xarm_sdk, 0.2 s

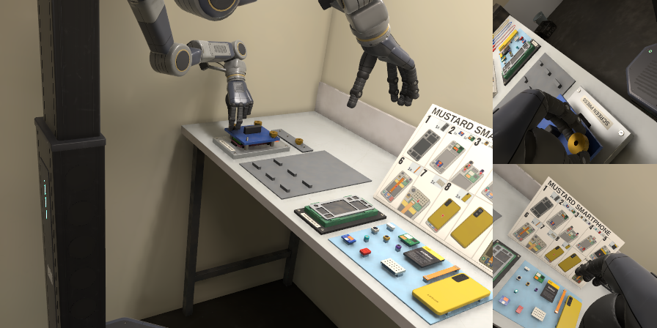R 355 -415 381, 0 0 -100, 100 0 0, 96, tips 15 -12 123, 21 106 124, 4 106 125, -13 107 122, -28 104 102. L 462 265 59, 1 -1 -100, 26 97 0, 17, tips 15 -31 124, 24 -63 125, 6 -63 125, -10 -43 56, -22 -42 51. Base. Camera -397 -1120 679, 51 75 -42, 85 -51 10
right.set_servo_cartesian([355.4, -414.9, 381.2, -179.9, 0.1, 90.0])
right.set_gripper_position(850)
right.move_thumb(15.0, -12.1, 123.1)
right.move_index(21.1, 105.7, 124.2)
right.move_middle(4.0, 106.3, 125.3)
right.move_ring(-12.5, 106.7, 121.6)
right.move_little(-28.1, 104.4, 102.2)
left.set_servo_cartesian([462.4, 264.9, 59.5, -179.8, 0.4, 164.9])
left.set_gripper_position(150)
left.move_thumb(14.8, -31.0, 124.4)
left.move_index(23.7, -62.7, 125.3)
left.move_middle(6.0, -63.2, 125.0)
left.move_ring(-10.1, -43.2, 55.7)
left.move_little(-22.1, -42.0, 50.9)
base.move(0.0, 0.0, 0.0)

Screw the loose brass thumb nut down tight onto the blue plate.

right.set_servo_cartesian([355.2, -415.3, 381.1, -179.9, 0.0, 90.0])
right.move_thumb(14.9, -12.0, 123.1)
left.set_servo_cartesian([462.0, 264.7, 59.7, -179.7, 0.3, 138.6])
left.set_gripper_position(19)
left.move_thumb(16.0, -55.1, 116.3)
left.move_index(21.7, -50.8, 121.3)
left.move_middle(5.4, -52.4, 120.4)
left.move_ring(-10.2, -43.4, 55.6)
left.move_little(-21.4, -41.2, 51.6)
base.move(0.1, 0.0, 0.0)
